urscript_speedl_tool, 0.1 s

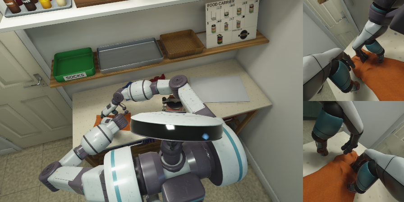R -352 1214 701, -1 100 -1, -94 -1 -35, 50, tips 21 22 153, 30 93 155, 6 93 154. L -338 1176 594, -7 100 2, 94 7 -33, 53, tips 21 -21 154, 30 -94 154, 6 -94 155. Base. Camera 2036, -2 81 58, 100 2 0

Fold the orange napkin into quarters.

speedl(in_tool([-0.018, -0.002, 0.002, 0.00, 0.00, 0.00]), a=5) # right
rq_move(148) # right
set_thumb([0.000, 0.000, 0.000]) # right
set_index([0.000, 0.000, 0.000]) # right
set_middle([0.000, 0.000, 0.000]) # right
speedl(in_tool([0.010, -0.007, 0.000, 0.00, 0.00, 0.00]), a=5) # left
rq_move(142) # left
set_thumb([0.000, 0.000, 0.000]) # left
set_index([0.000, 0.000, 0.000]) # left
set_middle([0.000, 0.000, 0.000]) # left
set_base([0.000, 0.000, 0.00])
